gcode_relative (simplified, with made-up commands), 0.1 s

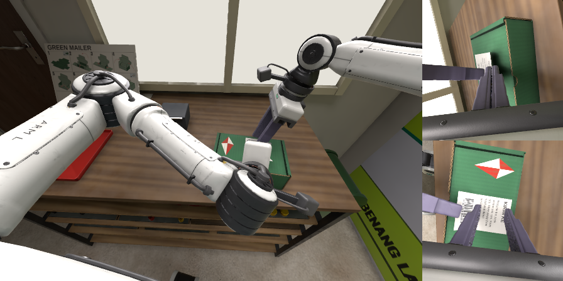R 521 -39 113, -2 26 -97, 100 7 0, 46. L 447 -46 108, 78 -17 -60, -61 -3 -79, 0. Base. Camera 149 19 460, 69 17 -71, 24 -97 0

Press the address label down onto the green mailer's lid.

T1 G91 G1 X-0.1 Y0.4 Z-9.6
T2 G91 G1 X0.3 Y-0.7 Z-0.2 A-0.2 B0.3 C0.1 S0.3
